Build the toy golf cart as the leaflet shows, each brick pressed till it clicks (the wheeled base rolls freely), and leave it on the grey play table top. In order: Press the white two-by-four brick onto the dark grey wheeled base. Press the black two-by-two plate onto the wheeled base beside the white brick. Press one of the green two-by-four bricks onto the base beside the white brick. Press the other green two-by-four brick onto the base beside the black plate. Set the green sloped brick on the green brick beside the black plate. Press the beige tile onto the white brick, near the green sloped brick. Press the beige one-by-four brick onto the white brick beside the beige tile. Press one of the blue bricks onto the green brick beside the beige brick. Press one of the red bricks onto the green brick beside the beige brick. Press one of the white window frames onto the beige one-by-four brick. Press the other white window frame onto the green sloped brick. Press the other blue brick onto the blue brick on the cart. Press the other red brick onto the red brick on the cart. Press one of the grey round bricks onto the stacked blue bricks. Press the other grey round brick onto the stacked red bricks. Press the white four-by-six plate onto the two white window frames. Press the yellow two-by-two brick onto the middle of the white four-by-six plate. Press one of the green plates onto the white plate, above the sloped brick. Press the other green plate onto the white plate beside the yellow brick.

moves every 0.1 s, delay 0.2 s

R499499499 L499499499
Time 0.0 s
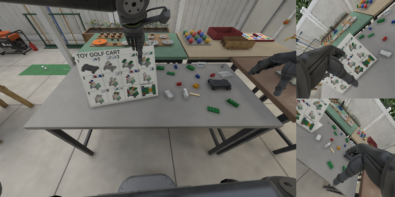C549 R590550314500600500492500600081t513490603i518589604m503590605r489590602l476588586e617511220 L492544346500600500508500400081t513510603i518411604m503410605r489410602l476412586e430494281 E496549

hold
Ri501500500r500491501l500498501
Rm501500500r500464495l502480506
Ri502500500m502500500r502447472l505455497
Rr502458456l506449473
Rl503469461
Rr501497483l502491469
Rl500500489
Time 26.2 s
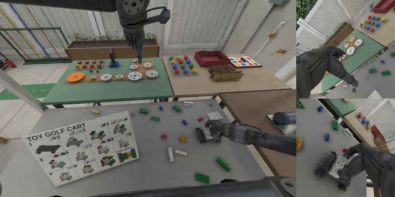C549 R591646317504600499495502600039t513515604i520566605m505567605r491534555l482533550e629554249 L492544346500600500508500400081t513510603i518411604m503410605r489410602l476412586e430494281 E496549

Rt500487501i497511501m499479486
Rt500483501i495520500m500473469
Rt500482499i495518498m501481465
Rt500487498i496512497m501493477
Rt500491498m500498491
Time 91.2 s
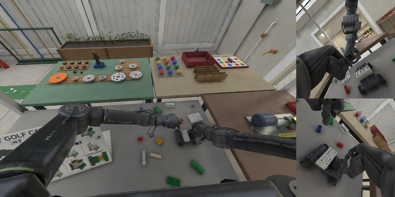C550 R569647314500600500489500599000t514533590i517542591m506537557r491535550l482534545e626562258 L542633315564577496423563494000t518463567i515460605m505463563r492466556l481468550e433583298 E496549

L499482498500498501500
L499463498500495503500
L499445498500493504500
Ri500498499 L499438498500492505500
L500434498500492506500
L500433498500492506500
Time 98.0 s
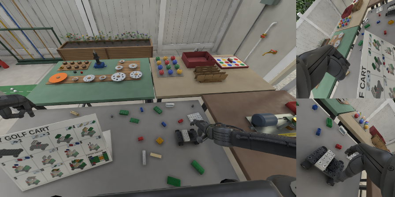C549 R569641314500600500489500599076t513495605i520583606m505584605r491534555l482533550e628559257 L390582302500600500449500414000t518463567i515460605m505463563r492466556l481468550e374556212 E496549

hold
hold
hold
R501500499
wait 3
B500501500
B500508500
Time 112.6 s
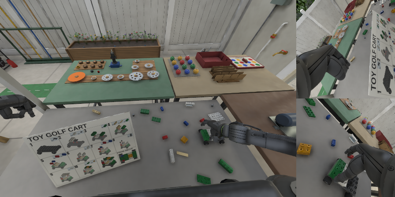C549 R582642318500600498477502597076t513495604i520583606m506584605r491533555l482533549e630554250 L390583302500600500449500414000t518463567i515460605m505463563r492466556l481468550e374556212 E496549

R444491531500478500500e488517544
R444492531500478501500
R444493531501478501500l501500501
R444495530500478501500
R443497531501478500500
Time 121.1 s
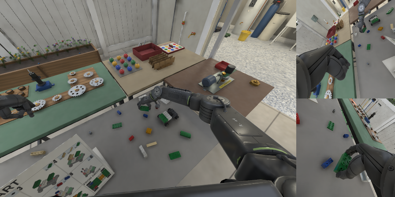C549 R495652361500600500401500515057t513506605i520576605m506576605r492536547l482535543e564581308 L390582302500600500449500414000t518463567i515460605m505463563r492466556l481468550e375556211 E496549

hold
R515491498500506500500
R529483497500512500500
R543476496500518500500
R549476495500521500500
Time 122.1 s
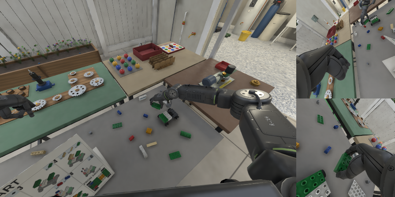C549 R522641360500600500416500554057t513506605i520576605m506576605r492536547l482535543e591568304 L390582302500600500449500414000t518463567i515460605m505463563r492466556l481468550e375556211 E496549

R552509495500522500500
R550514495499521500500
R546516496499520500500
R538515497500516500500
R529512498500512499500
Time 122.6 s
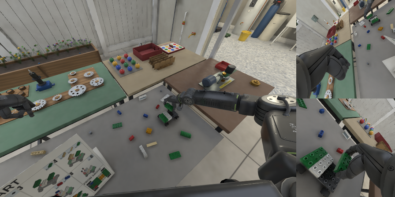C549 R541645358500600499435500576057t513506605i520576605m506576605r492536547l482535543e604567294 L390582302500600500449500414000t518463567i515460605m505463563r492466556l481468550e374556211 E496549

R518507498500507499500
hold
hold
hold
hold
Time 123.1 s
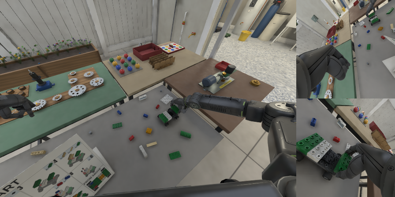C549 R549649358501600499443501582057t513506605i520576605m506576605r492536547l482535543e607569291 L390582302500600500449500414000t518463567i515460605m505463563r492466556l481468550e375556211 E496549

hold
R500500500
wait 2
R500499499
hold
R500499499
hold
R499501498
R496504495
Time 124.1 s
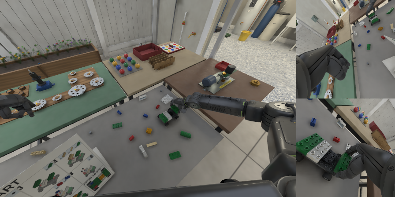C549 R549649358501600499443501582057t513506605i520576605m506576605r492536547l482535543e607569291 L390582302500600500449500414000t518463567i515460605m505463563r492466556l481468550e375556211 E496549

R494506494
R494507494
R496506496500501501500
R498505497e497500503
R499503498e497500503
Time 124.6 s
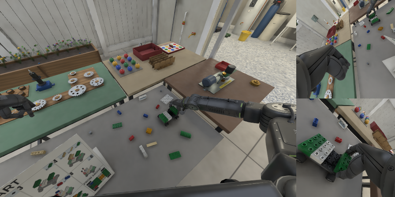C549 R547651356500600499444501583057t513506605i520576605m506576605r492536547l482535543e606571291 L390582302500600500449500414000t518463567i515460605m505463563r492466556l481468550e375556211 E496549

hold
R499501499
R500501499
hold
R501501498
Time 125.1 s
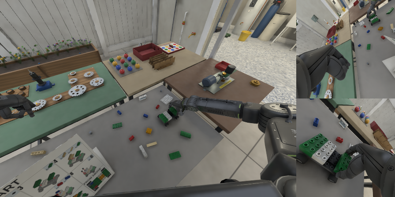C549 R546652356500600499444500583057t513506605i520576605m506576605r492536547l482535543e606571292 L390582302500600500449500414000t518463567i515460605m505463563r492466556l481468550e375556211 E496549

hold
R501501498
R501501499
R501503499
R501505499
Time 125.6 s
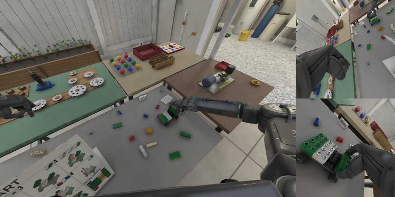C549 R546653356500600499444500583057t513506605i520576605m506576605r492536547l482535543e606571291 L390582302500600500449500414000t518463567i515460605m505463563r492466556l481468550e375556211 E496549

R501506499
R501507499
R501509499
R501509499
R501509499
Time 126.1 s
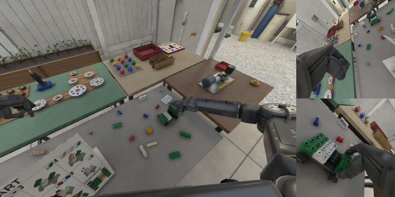C549 R546653357500600500444500583057t513505605i520575605m506575605r492536547l482535543e605572292 L390582302500600500449500414000t518463567i515460605m505463563r492466556l481468550e375556212 E496549

hold
hold
hold
hold
R502509499
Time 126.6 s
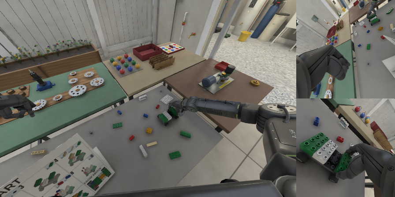C549 R546654357500600500444500583057t513505605i520575605m506575605r492536547l482535543e605572293 L390582302500600500449500414000t518463567i515460605m505463563r492466556l481468550e375556212 E496549

hold
hold
hold
Lt499500502i499497501
Lt499501513i498485503
Lt497515531i497468503
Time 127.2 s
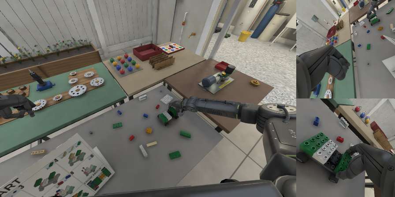C549 R546654357500600500444500583057t513505605i520575605m506575605r492536547l482535543e605572293 L390582302500600500449500414000t517463569i514458605m505463563r492466556l481468550e375556212 E496549

Lt496538534i499463500l501500500
Lt496543521i500466496
Lt498532506i501479496
Lt499516499
Li500494498
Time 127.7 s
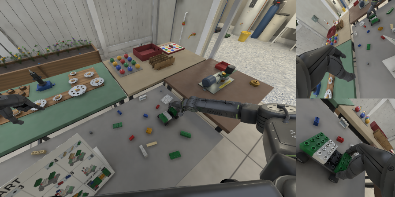C549 R546654357500600500444500583057t513505605i520575605m506575605r492536547l482535543e605572293 L390582302500600500449500414055t513506604i513415605m505463563r492466556l482468550e375556212 E496549

Lt500503499
hold
hold
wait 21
L497515507501505501500
L493531514502509503500
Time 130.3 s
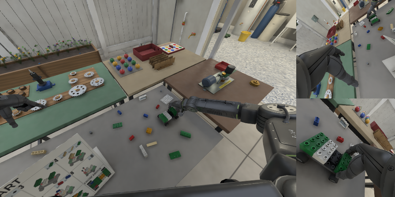C549 R546654357500600500444500583057t513505605i520575605m506575605r492536547l482535543e605572293 L390582302500600500449500414060t513511603i513413605m505463563r492466556l482468550e375556212 E496549

L488547521502514504500
L486554524503516505500
L486557526504517505500
R502509499 L487557526504517505500
L490554526505517504500
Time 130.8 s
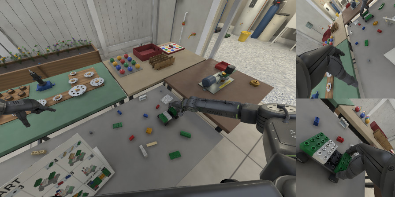C549 R546654357500600500444500583057t513505605i520575605m506575605r492536547l482535543e605572293 L385603312495600505432500427060t513511603i513413605m505463563r492466556l482468550e373554220 E496549

L495550525505517504500
L501545524505517504500
L506540524505517505500
L513535523505517504500
L519530523506518504500
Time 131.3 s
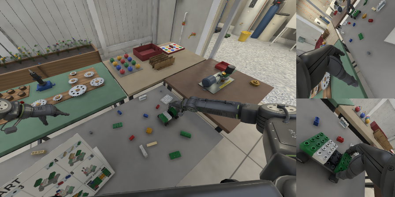C549 R546654357500600500444500583057t513505605i520575606m506575605r492536547l482535543e605572293 L383624322492599513415500447060t513511603i513413605m505463563r492466556l482468550e372551238 E496549

L526524522506518503500
L531519522506517502500
L537513521506517502500
L543509520506517502500
L550503519506517502500e509502526
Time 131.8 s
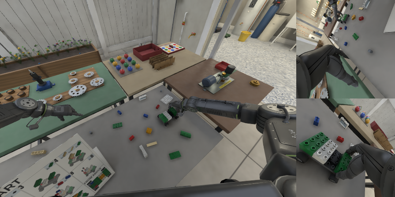C549 R546654357500600500444500583057t513505605i520575605m506575605r492536547l482535543e605572292 L393633331493597523405500468060t513511603i513413605m505463563r492466556l482468550e375554253 E496549

L555499519505517501500e511500527
L558495519505518501500e513498530
L561492518506518500500e514498529
L563492517506518500500e516499530
L563493515506517500500e517501529
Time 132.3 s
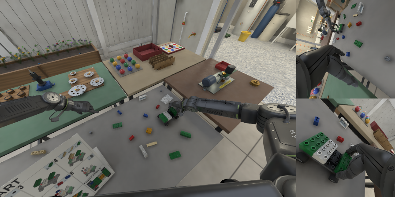C549 R546654357500600500444500583057t513505605i520575605m506575605r492536547l482535543e605572292 L416632340498595532400500495060t513511603i513413605m505463563r492466556l482468550e380554265 E496549

L563496513506517499500e520504532
L563498512506517499500e522505531
L563500509506518499500e524505531
L562501507505517498500
L562504504505517498500
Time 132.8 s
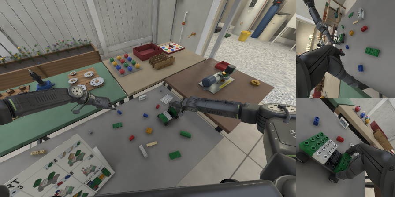C549 R546654357500600500444500583057t513505605i520575605m506575605r492536547l482535543e605572292 L446631347509591540403500523060t513511603i513413605m505463563r492466556l482468550e389555278 E496549

L561506502505517498500
L562508500506518498500e530514525
L562510497506518497500e532515524
L561513495505517497500e534518522
L561515492505517496500e536519521
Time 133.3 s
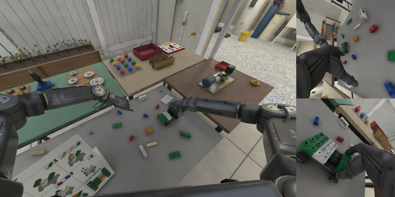C549 R546654357500600500444500583057t513505605i520575605m506575605r492536547l482535543e605572292 L471633347521588543411500546060t513511603i513413605m505463563r492466556l482468550e401560290 E496549

L561517490505517496500
L561518488505517496500
L561519488505517496500
L560519488504517496500e546525511
L556518488504516496500e546523509
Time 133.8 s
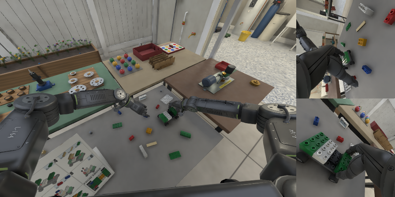C549 R546654357500600500444500583057t513505605i520575605m506575605r492536547l482535543e605572292 L500641343539583541428500569060t513511603i513413605m505463563r492466556l482468550e417570298 E496549

L550516489503515496500e545520506
L541513491503512497500
L532510494502509497500
L519506496
L508503498
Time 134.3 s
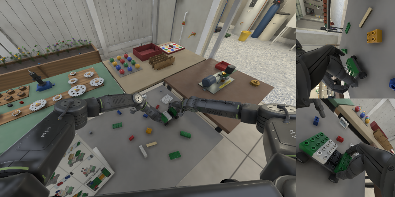C549 R546654357499600500444500583057t513505605i520575605m506575605r492536547l482535543e605572292 L520648339550579535442500582060t513511603i513413605m505463563r492466556l482468550e435579301 E496549

hold
hold
hold
hold
hold
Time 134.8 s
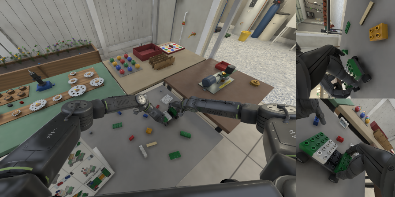C549 R546654357499600500444500583057t513505605i520575605m506575605r492536547l482535543e605572292 L521648339551579535443500582060t513511603i513413605m505463563r492466556l482468550e437580300 E496549

L499500501
hold
hold
L500501500
hold
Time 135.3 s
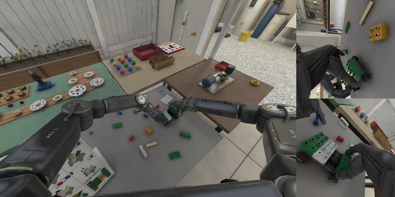C549 R546654357499600500444500583057t513505605i520575605m506575605r492536547l482535543e605572292 L521648339551579535443500582060t513511603i513413605m505463563r492466556l482468550e437580300 E496549

hold
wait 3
L504505503500501500500
L507511505e516512497
L509514505e520515496
L508513504
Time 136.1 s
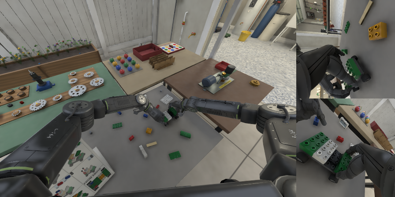C549 R546654357499600500444500583057t513505605i520575605m506575605r492536547l482535543e605572292 L522650340551579535443500582060t513511603i513413605m505463563r492466556l482468550e440582300 E496549

L506510504
L505508504
L503506503
hold
hold
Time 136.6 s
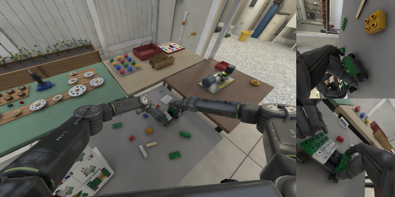C549 R546654357499600500444500583057t513505605i520575605m506575605r492536547l482535543e605572292 L525654342551579535444500583060t513511603i513413605m505463563r492466556l482468550e446586299 E496549

Lt500492502i500503501
Lt500490502i500509501
Lt500492501i500511501
Lt500496500i500503500
Lt500497499i500502499
